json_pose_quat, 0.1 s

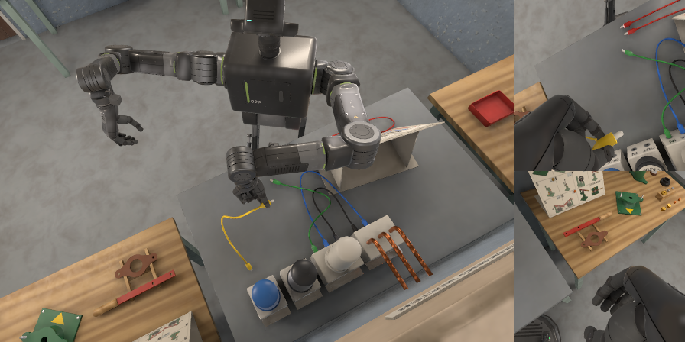R 277 -410 1202, -22 42 -88, 84 -38 -39, 28, tips 15 25 124, 21 69 125, 4 68 125, -12 69 122, -28 71 110. L 443 45 1176, 44 51 -74, 50 55 67, 2, tips 20 -36 124, 15 -60 126, 7 -45 63, -10 -43 55, -22 -42 51. Base. Camera 740 132 2089, -40 -13 -91, -17 98 -6
{"right": {"position": [0.277, -0.410, 1.202], "rotation": [0.245, -0.831, -0.500, -0.015], "gripper": 0.028, "thumb": [0.015, 0.025, 0.124], "index": [0.021, 0.069, 0.125], "middle": [0.004, 0.068, 0.125], "ring": [-0.012, 0.069, 0.122], "little": [-0.028, 0.071, 0.110]}, "left": {"position": [0.443, 0.045, 1.176], "rotation": [0.121, 0.336, 0.871, 0.337], "gripper": 0.002, "thumb": [0.020, -0.036, 0.124], "index": [0.015, -0.060, 0.126], "middle": [0.007, -0.045, 0.063], "ring": [-0.010, -0.043, 0.055], "little": [-0.022, -0.042, 0.051]}, "base": [0.000, 0.000, 0.000]}

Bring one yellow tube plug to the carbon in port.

{"right": {"rotation": [0.244, -0.831, -0.500, -0.016]}, "left": {"position": [0.464, 0.019, 1.148], "rotation": [0.165, 0.409, 0.833, 0.335], "gripper": 0.000, "thumb": [0.021, -0.075, 0.102], "index": [0.025, -0.018, 0.100], "middle": [0.007, -0.045, 0.062], "ring": [-0.011, -0.043, 0.055]}}
